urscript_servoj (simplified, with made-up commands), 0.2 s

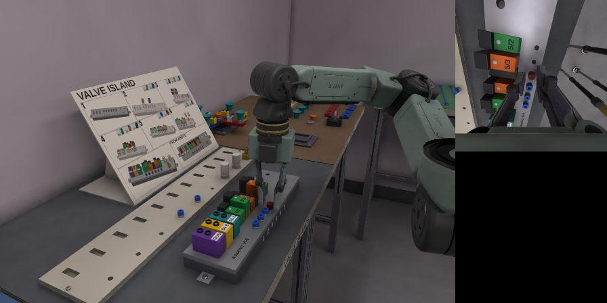R joints 80 105 -66 130 -63 98 135, 547 -62 61, 0 0 -100, -98 -17 0, 21. Torso joints 575. Base. Camera 333 535 425, 43 -82 -38, -89 -46 -2
servoj([1.3984, 1.8336, -1.1482, 2.2664, -1.0991, 1.7084, 2.3549])
rq_move(210)
set_torso([0.575])
set_base([0.000, 0.000, 0.0000])

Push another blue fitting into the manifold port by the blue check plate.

servoj([1.3833, 1.8676, -1.1077, 2.2175, -1.0537, 1.7359, 2.3449])
